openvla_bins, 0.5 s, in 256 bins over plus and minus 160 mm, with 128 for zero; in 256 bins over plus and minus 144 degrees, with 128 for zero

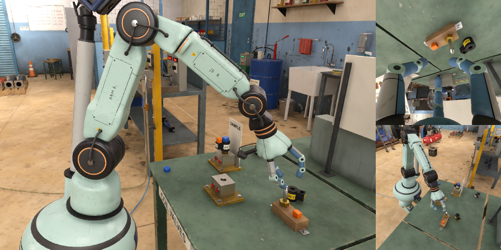R 285 149 795, 46 85 27, 57 -52 64, 49, tips 0 -33 146, 28 16 147, -28 16 147. Base. Camera 1410, 1 -94 -33

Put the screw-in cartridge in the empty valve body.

139 148 159 129 121 144 74 128 129 129 128 128 129 128 129 129 128 128 128
